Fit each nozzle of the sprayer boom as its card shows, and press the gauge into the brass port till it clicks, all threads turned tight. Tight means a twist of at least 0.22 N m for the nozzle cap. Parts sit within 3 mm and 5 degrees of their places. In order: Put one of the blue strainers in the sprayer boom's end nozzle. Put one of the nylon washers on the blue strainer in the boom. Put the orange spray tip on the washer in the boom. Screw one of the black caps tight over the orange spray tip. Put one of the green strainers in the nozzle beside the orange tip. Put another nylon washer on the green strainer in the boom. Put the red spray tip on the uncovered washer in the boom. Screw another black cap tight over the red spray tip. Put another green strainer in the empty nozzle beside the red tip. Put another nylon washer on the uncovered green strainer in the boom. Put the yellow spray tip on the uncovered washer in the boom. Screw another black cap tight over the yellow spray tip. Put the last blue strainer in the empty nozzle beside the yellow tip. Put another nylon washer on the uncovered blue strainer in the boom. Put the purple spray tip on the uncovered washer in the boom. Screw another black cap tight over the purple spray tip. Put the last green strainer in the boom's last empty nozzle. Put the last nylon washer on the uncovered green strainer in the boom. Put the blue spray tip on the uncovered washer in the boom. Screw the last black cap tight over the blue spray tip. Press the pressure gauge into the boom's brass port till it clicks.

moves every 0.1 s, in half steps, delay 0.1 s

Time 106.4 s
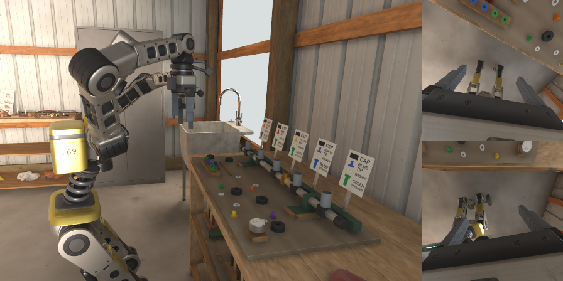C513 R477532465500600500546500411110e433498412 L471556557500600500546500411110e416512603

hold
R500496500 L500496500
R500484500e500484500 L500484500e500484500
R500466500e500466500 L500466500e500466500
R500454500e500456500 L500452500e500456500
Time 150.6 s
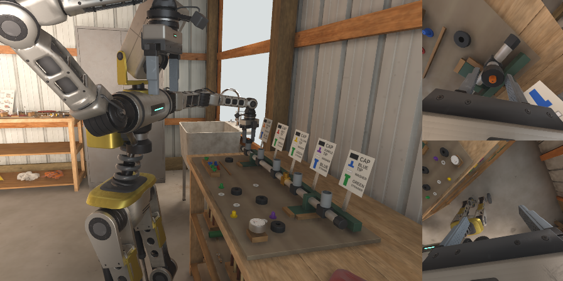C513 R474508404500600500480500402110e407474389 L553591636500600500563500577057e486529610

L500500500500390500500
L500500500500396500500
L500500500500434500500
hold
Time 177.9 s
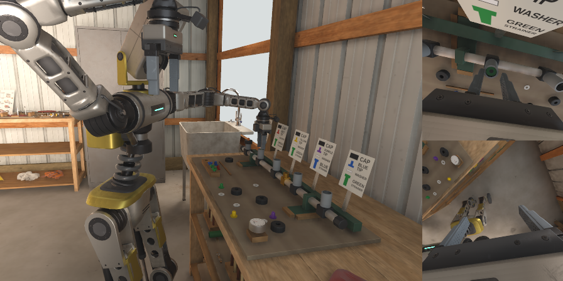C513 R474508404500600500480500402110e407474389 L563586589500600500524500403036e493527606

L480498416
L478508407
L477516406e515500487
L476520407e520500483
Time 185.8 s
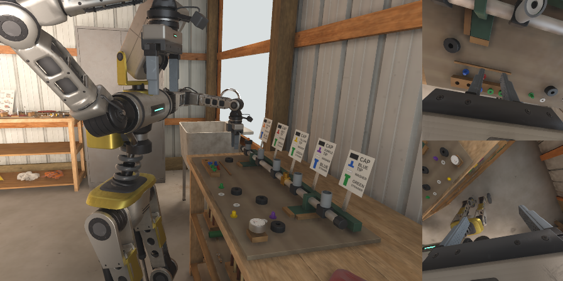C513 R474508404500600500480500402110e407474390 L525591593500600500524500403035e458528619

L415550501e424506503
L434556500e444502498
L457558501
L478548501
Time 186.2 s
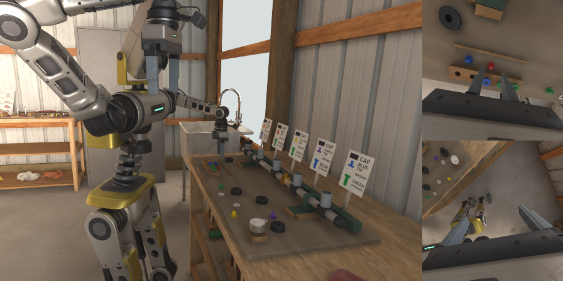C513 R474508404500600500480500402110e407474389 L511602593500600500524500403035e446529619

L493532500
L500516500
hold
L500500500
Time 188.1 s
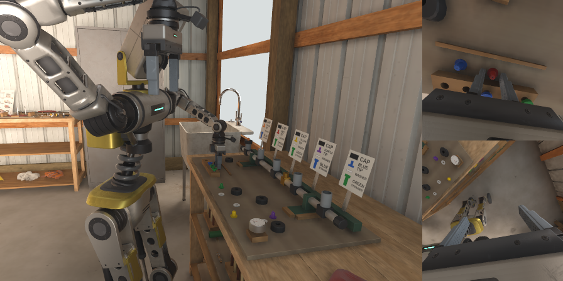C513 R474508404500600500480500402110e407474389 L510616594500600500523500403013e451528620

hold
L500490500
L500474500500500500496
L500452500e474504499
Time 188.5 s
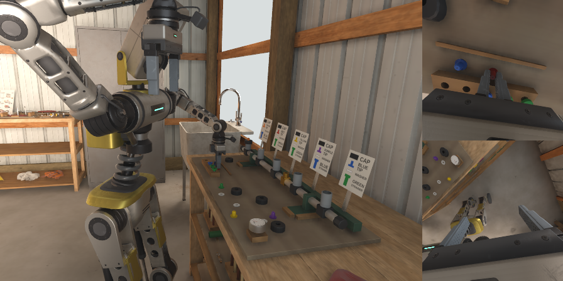C513 R474508404500600500480500402110e407474389 L510615594500600500523500403013e450528620

L502428499e470506499
L514416500e481504501
L532414500e508504501
L553420499
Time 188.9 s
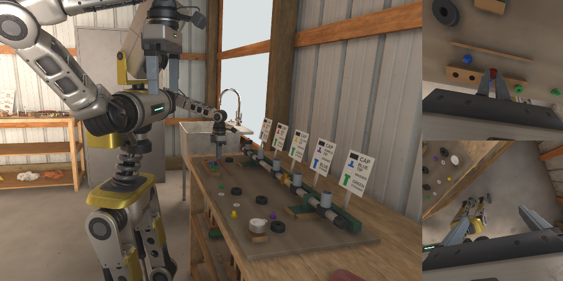C513 R474508404500600500480500402110e407474389 L512599594500600500523500403013e447529619

L572430498
L582444498
L589454498
L594462497
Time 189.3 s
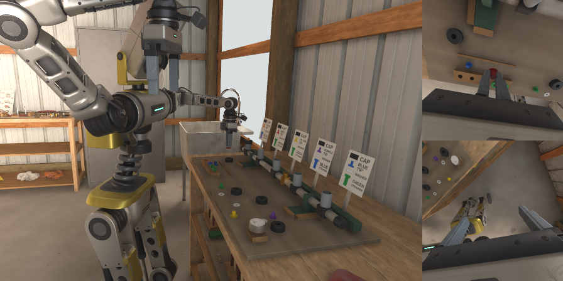C513 R474508404500600500480500402110e407474389 L528585593500600500523500403013e463529619

L598470496
L599478498
L599484498
L592492498
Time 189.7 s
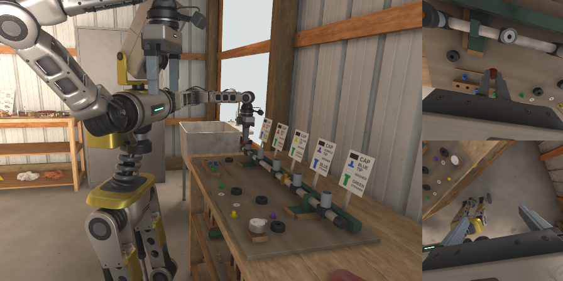C513 R474508404500600500480500402110e407474389 L549579593499600500523500403013e482527613

L580500499e568490461
L557510501
L530518501
L510522503
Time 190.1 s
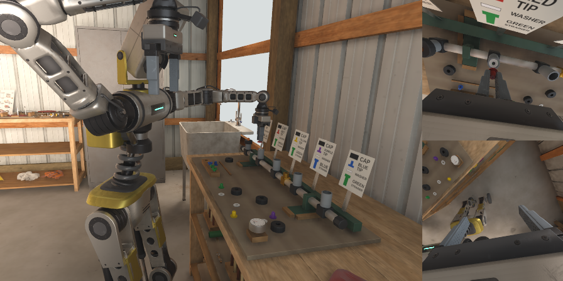C513 R474508404500600500480500402110e407474389 L564579592499600500523500403013e493526606

L501514502
L500506500
hold
hold
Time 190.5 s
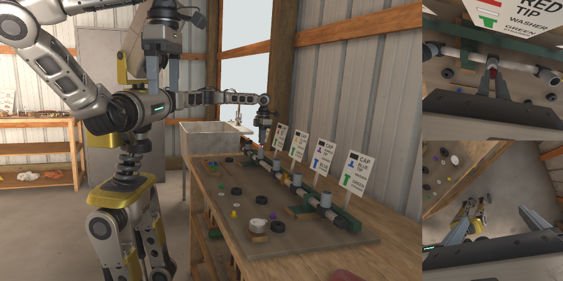C513 R474508404500600500480500402110e407474389 L564582592500600500523500403013e493527606

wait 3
L500514500
L500526500
L498530501
L500524500
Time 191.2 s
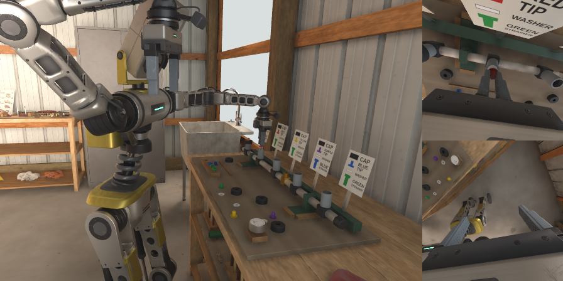C513 R474508404500600500480500402110e407474389 L564585592500600500523500403013e493528606

L500514500
L500506500
L500502500
hold
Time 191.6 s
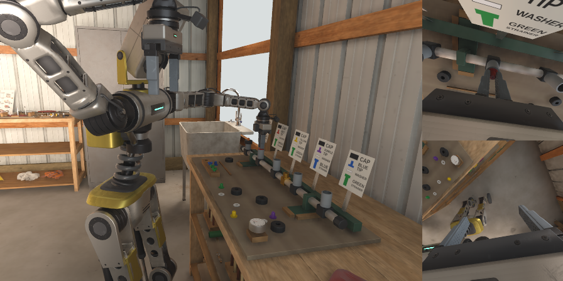C513 R474508404500600500480500402110e407474389 L564588592500600500523500403013e493528606

hold
L500502500500500500540
L500502500500500500540
L500502500500500500540
L500500500500500500514
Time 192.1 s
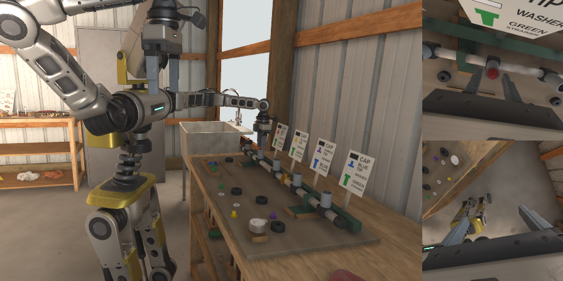C513 R474508404500600500480500402110e407474389 L564588592500600500523500403053e493528606

hold
hold
L500488500
L500468500
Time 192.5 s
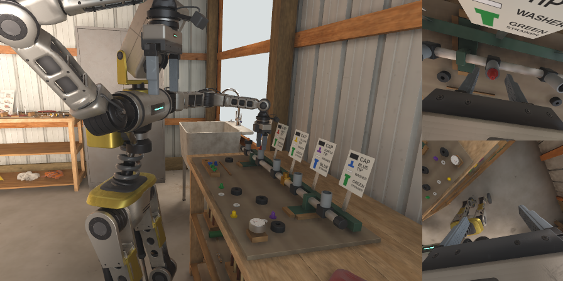C513 R474508404500600500480500402110e407474389 L564588592500600500523500403057e493528606

L484460516
L457468540
L434486562
L425502571
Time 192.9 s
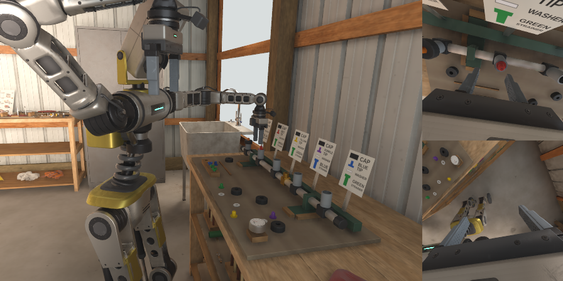C513 R474508404500600500480500402110e407474389 L556581600500600500523500403057e485527611

L423518572
L425530571
L427540569
L430548567e433506516
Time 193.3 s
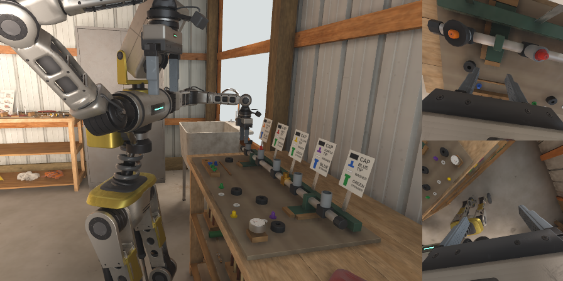C513 R474508404500600500480500402110e407474389 L540587615500600500523500403057e468528618

L435560561e444508511
Re501502502 L444574552e457508506
L459576542
L476570525
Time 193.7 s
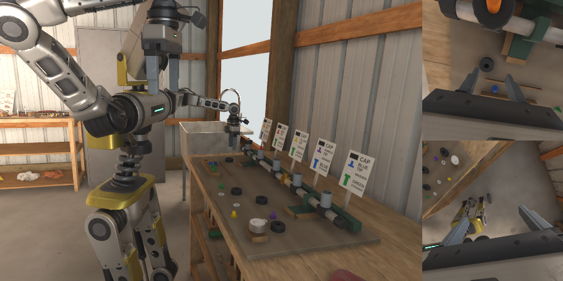C513 R474508404500600500480500402110e407474390 L528602627500600500523500403057e458529619

L488554511
L497534502
L498516501
L500506500
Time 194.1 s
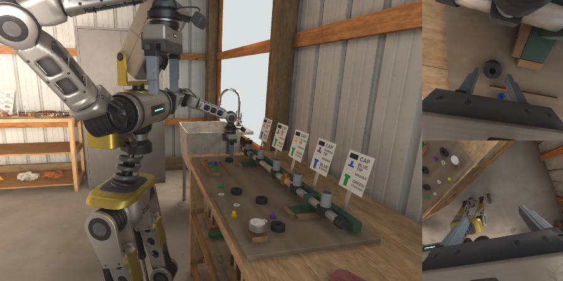C513 R474508404500600500480500402110e407474389 L526610628500600500523500403057e460529619

hold
hold
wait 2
L500514500
L500528500
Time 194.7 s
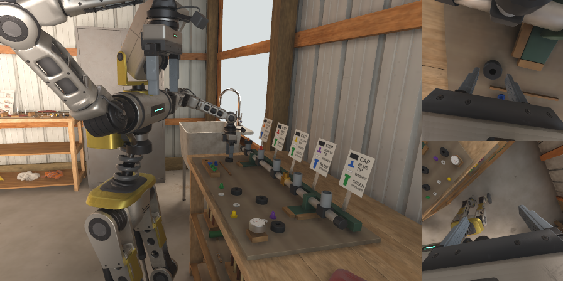C513 R474508404500600500480500402110e407474389 L526610628500600500523500403057e460529619

L500532500
L500526500
L500516500
L500510500
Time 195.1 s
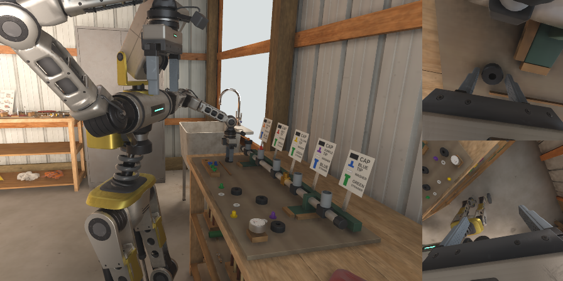C513 R474508404500600500480500402110e407474389 L526617628500600500523500403057e462530619

hold
hold
hold
L499498498500500500482
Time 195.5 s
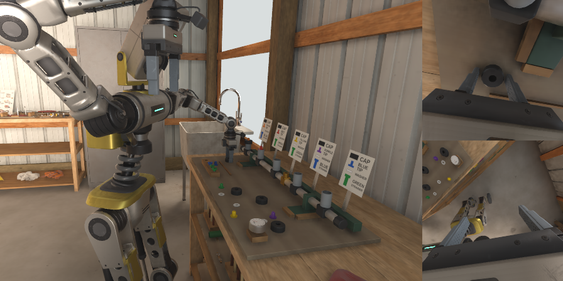C513 R474508404500600500480500402110e407474389 L526617628500600500523500403057e463530619

hold
L500500500
hold
L500492500
L500474500500500500491
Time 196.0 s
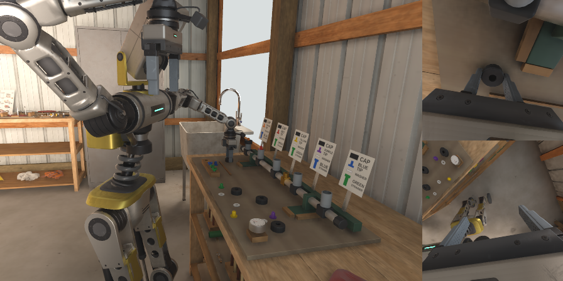C513 R474508404500600500480500402110e407474389 L526617628500600500523500403045e462529619

L502450499
L503426498
L512412489
L522408479
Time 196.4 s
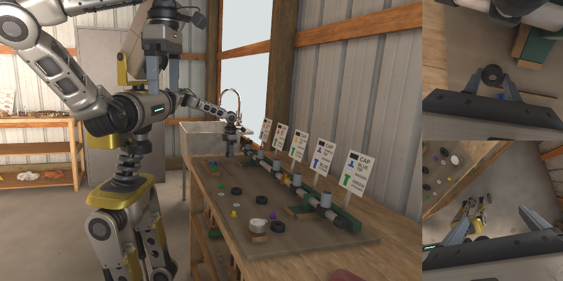C513 R474508404500600500480500402110e407474389 L527605627500600500523500403045e458528619

L534412466
L548418456
L555428449
L560438443
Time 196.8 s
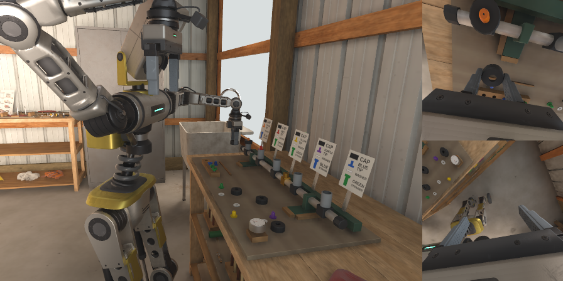C513 R474508404500600500480500402110e407474389 L535586620500600500523500403045e465528618

L565448439
L570456436e573490478
Re498496497 L571464435e576484473
L572472432e578484464
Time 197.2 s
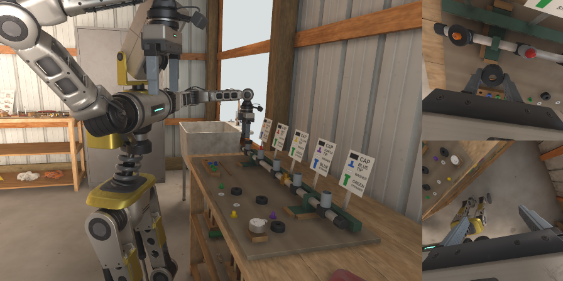C513 R474508404500600500480500402110e407474389 L549575606500600500523500403045e480526613

L568482437
L558492447
L538502463
L519510482
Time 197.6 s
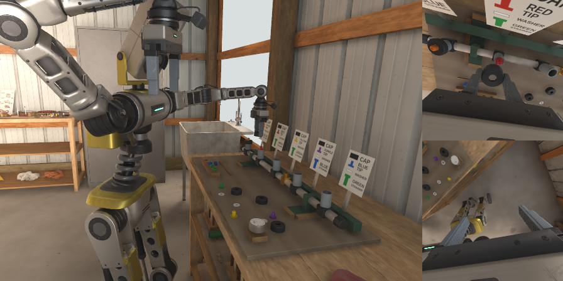C513 R474508404500600500480500402110e407474389 L563572594500600500523500403045e493525606

L507512495
hold
L500502500
hold
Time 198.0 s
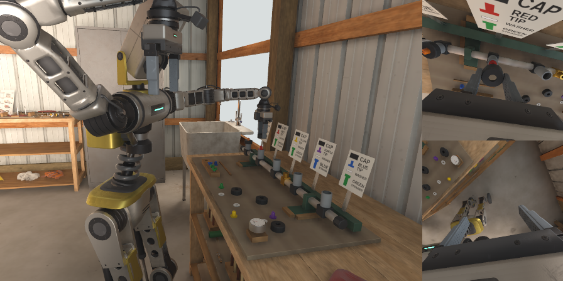C513 R474508404500600500480500402110e407474389 L564574592500600500523500403045e494525606

hold
hold
L500522500
L500546500
L498564501
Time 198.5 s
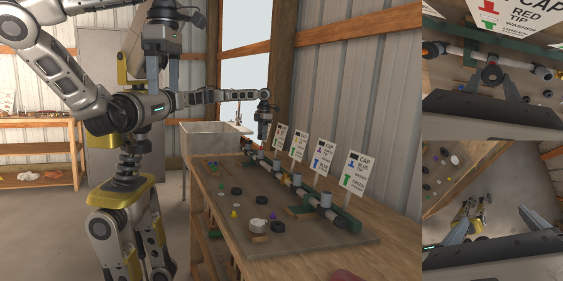C513 R474508404500600500480500402110e407474389 L564578592500600500523500403045e493526606

L500568500
L500552500
L500530500
L500518500
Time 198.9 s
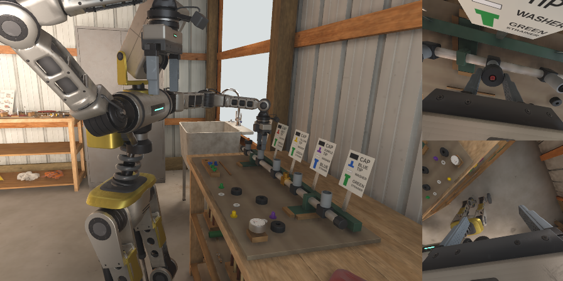C513 R474508404500600500480500402110e407474389 L564589592500600500523500403045e493529606

L500516500500506500500
L500510500500540500500
L500508500500578500500e501494502
L500508500500598500500
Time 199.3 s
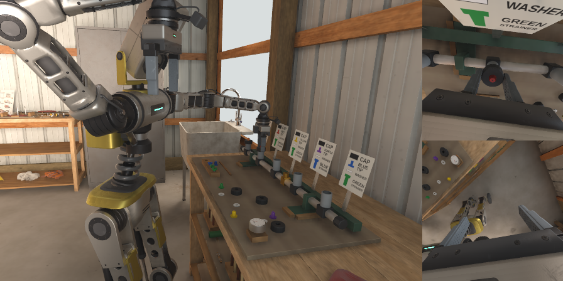C513 R474508404500600500480500402110e407474389 L564591592500600500495500400045e494529606

L500508500500602500500
L500508500500604500500
L500508500500604500500
L500508500500602500500
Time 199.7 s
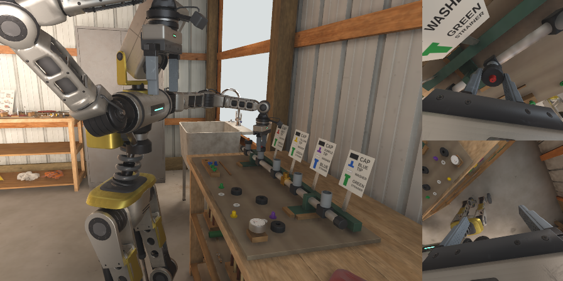C513 R474508404500600500480500402110e407474389 L564591592500600500428500430045e493530606

L500508500500602500500
L500508500500602500500
L500508500500602500500e503496500
L500508500500604500500
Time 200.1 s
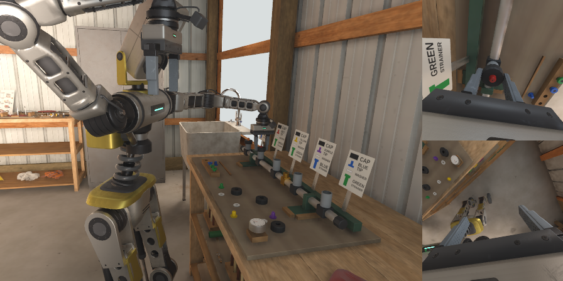C513 R474508404500600500480500402110e407474389 L564591592500600500400500497045e493530606

L500506500500604500500
L500506500501602502500
L500506500500602500500
L500506500500602500500
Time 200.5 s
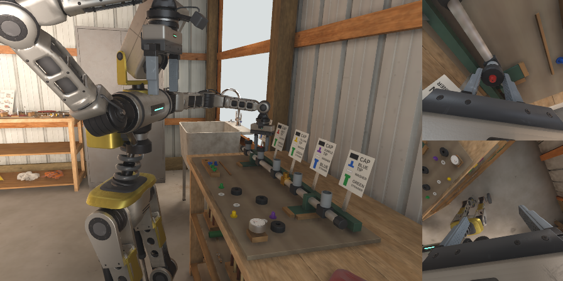C513 R474508404500600500480500402110e407474389 L564591592500600500425500566045e493530606

L500506500501602502500e500496500
L500506500500604500500
L500506500500596500500
L500506500500562500500
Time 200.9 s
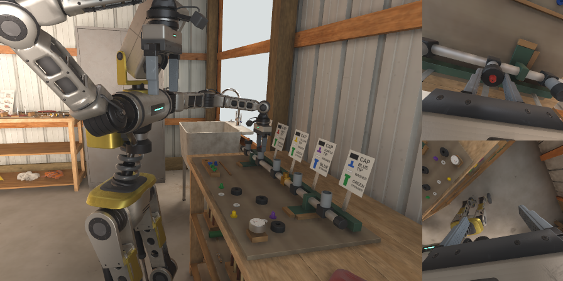C513 R474508404500600500480500402110e407474389 L564591592500600500488500599045e493530606

hold
hold
hold
L500500500
hold
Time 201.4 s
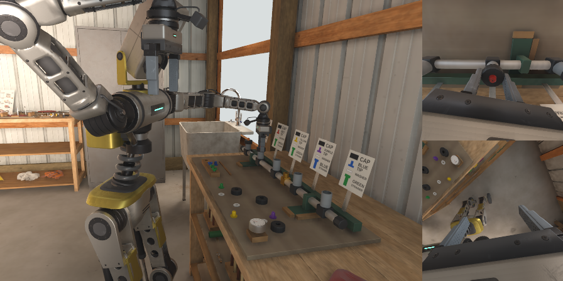C513 R474508404500600500480500402110e407474389 L564591592500600500498500600045e493530606

hold
hold
L500504500500456500512
L500506500500410500500
L500506500500390500500
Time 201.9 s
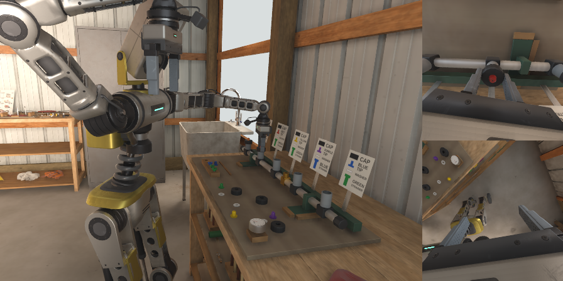C513 R474508404500600500480500402110e407474389 L564591592500600500477500597056e493530606

L502500499500390500500
L500500500500390500500
L500500500500390500500e503492500
L500500500500388500500
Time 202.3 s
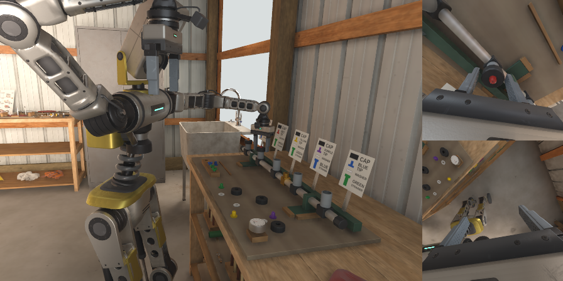C513 R474508404500600500480500402110e407474389 L564592592500600500413500550057e493530606

L500498500500388500500
L498500501500390500500
L500500500500390500500
L500500500500390500500
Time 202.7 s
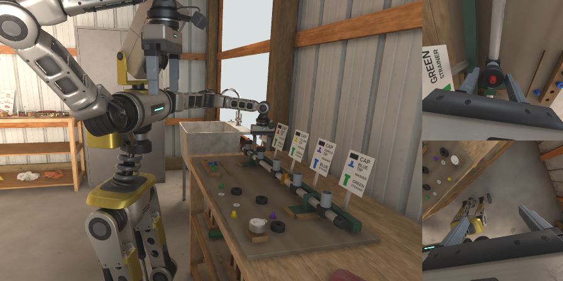C513 R474508404500600500480500402110e407474389 L564592592500600500405500470057e493530606

L500500500500390500500
L500502500498390501500e500498500
L500500500498388501500
L500500500500388500500
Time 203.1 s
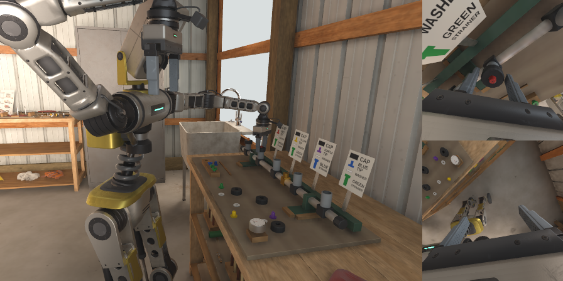C513 R474508404500600500480500402110e407474389 L564592592500600500456500410057e494530606

L500500500500390500500
L500500500500390500500e498496501
L500500500500390500500
L500500500500390500500
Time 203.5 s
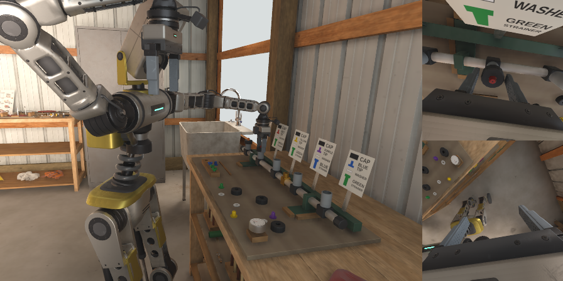C513 R474508404500600500480500402110e407474389 L564592592500600500536500407057e493530606

L500500500500390500500
L500500500500390500500
L500500500500390500500e503494500
L500500500500388500500
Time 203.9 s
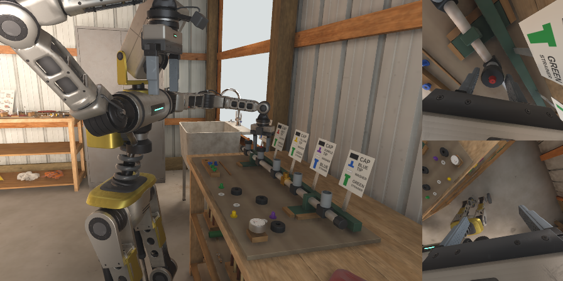C513 R474508404500600500480500402110e407474389 L564592592500600500593500462057e493530606

L500500500500388500500
L500500500500390500500
L500500500500390500500
L500500500500390500500
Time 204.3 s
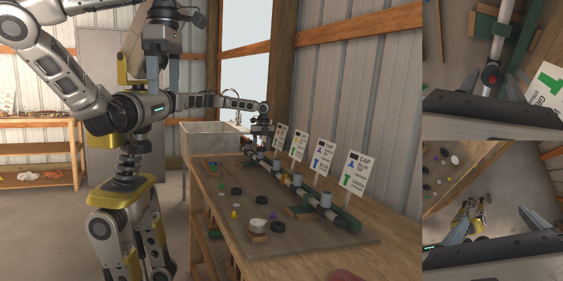C513 R474508404500600500480500402110e407474389 L564592592500600500591500542057e493530606

L500500500500396500500e498496501
L500500500500434500500
L500500500
hold
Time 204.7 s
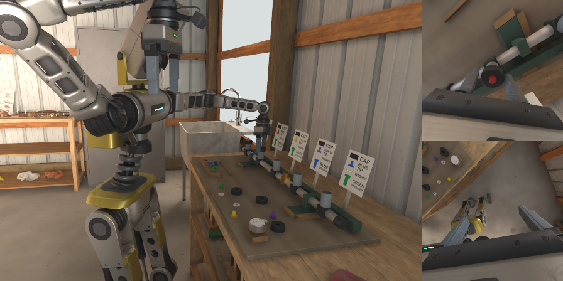C513 R474508404500600500480500402110e407474389 L564591592500600500551500586057e494530606

L500500500500500500500
L500500500
hold
L500500500500500500482
hold
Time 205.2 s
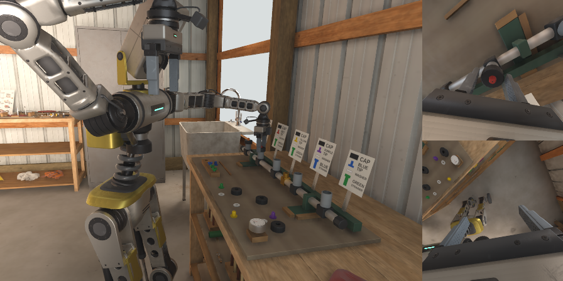C513 R474508404500600500480500402110e407474389 L564592592500600500551500586056e493530606

hold
hold
L500500500500508500500
L500500500500546500490
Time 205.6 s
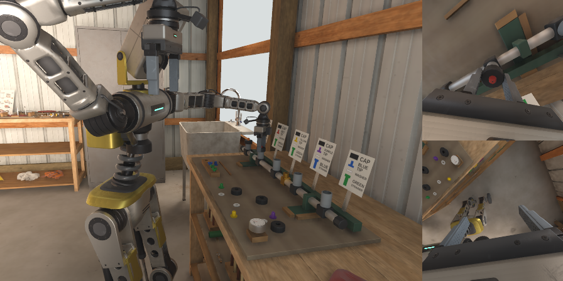C513 R474508404500600500480500402110e407474389 L564592592500600500553500585045e493530606

L500500500500586500500
L500500500500606500500
L500500500500610500500
L500500500500612500500e498496501
